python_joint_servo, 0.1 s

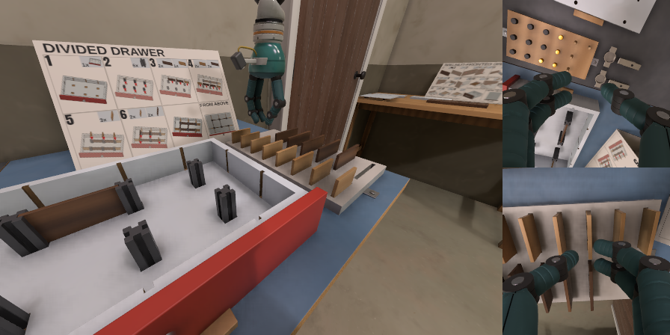R joints 96 67 -87 87 100 -78 30, 532 -284 89, 2 0 -100, 99 15 2, 15, tips 0 -17 145, 12 16 146, -12 16 147. L joints 107 97 -80 110 -69 95 61, 393 366 235, 0 -1 -100, 91 41 0, 31, tips 0 25 145, 12 -23 147, -12 -23 147. Torso joints 472. Base. Head -30 30. Camera 186 -45 189, 75 -44 -50, -50 -86 0
right.servo_j([1.680, 1.172, -1.511, 1.520, 1.738, -1.367, 0.529])
right.gripper.move(0.015)
right.move_thumb(0.000, -0.017, 0.145)
right.move_index(0.012, 0.016, 0.146)
right.move_middle(-0.012, 0.016, 0.147)
left.servo_j([1.873, 1.695, -1.402, 1.928, -1.202, 1.652, 1.069])
left.gripper.move(0.031)
left.move_thumb(0.000, 0.025, 0.145)
left.move_index(0.012, -0.023, 0.147)
left.move_middle(-0.012, -0.023, 0.147)
torso.move(0.472)
base.move(0.000, 0.000, 0.000)
head.move(-0.528, 0.524)

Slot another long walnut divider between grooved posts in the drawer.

right.servo_j([1.643, 1.203, -1.506, 1.410, 1.752, -1.378, 0.380])
right.move_thumb(0.000, -0.016, 0.146)
right.move_index(0.012, 0.015, 0.146)
right.move_middle(-0.012, 0.016, 0.146)
left.servo_j([1.873, 1.694, -1.403, 1.927, -1.202, 1.652, 1.068])
left.move_index(0.012, -0.024, 0.147)
left.move_middle(-0.012, -0.024, 0.147)
head.move(-0.526, 0.524)
